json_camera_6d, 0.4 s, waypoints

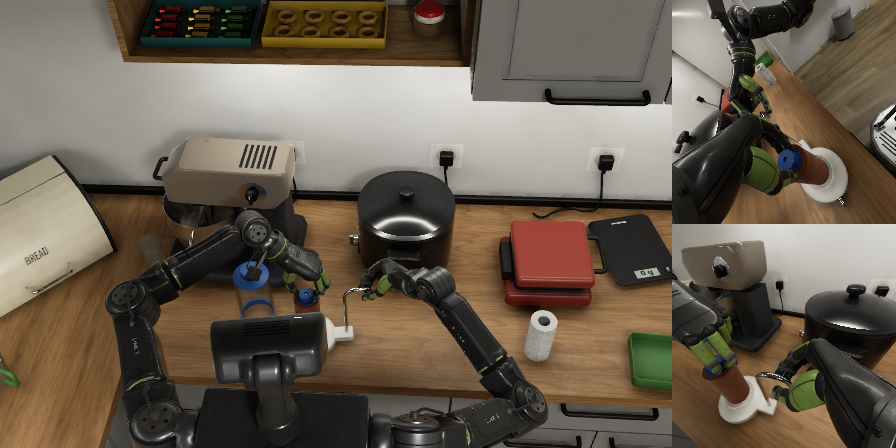R 69 154 1839, -61 56 56, -6 -74 67, 10, tips 15 34 124, 23 60 126, 6 59 125, -10 40 66, -21 39 60. L -68 158 1834, 4 68 74, -99 -6 11, 26, tips 15 -26 124, 24 -64 125, 6 -68 125, -9 -40 60, -21 -40 54. Camera 1637, -4 -67 -74
{"right": {"position": [0.069, 0.154, 1.839], "rotation": [-0.790, -0.380, -0.481, -0.056, -0.737, 0.673], "gripper": 0.010, "thumb": [0.015, 0.034, 0.124], "index": [0.023, 0.060, 0.126], "middle": [0.006, 0.059, 0.125], "ring": [-0.010, 0.040, 0.066], "little": [-0.021, 0.039, 0.060]}, "left": {"position": [-0.068, 0.158, 1.834], "rotation": [-0.119, 0.735, -0.668, -0.992, -0.063, 0.108], "gripper": 0.026, "thumb": [0.015, -0.026, 0.124], "index": [0.024, -0.064, 0.125], "middle": [0.006, -0.068, 0.125], "ring": [-0.009, -0.040, 0.060], "little": [-0.021, -0.040, 0.054]}}

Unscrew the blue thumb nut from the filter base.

{"right": {"position": [0.069, 0.154, 1.839], "rotation": [-0.790, -0.380, -0.480, -0.055, -0.737, 0.674], "gripper": 0.010, "thumb": [0.015, 0.034, 0.124], "index": [0.023, 0.060, 0.125], "middle": [0.006, 0.058, 0.125], "ring": [-0.010, 0.040, 0.066], "little": [-0.021, 0.039, 0.060]}, "left": {"position": [-0.068, 0.160, 1.834], "rotation": [0.554, 0.598, -0.578, -0.832, 0.427, -0.355], "gripper": 0.011, "thumb": [0.016, -0.043, 0.119], "index": [0.023, -0.059, 0.123], "middle": [0.006, -0.057, 0.122], "ring": [-0.010, -0.041, 0.057], "little": [-0.021, -0.041, 0.052]}}
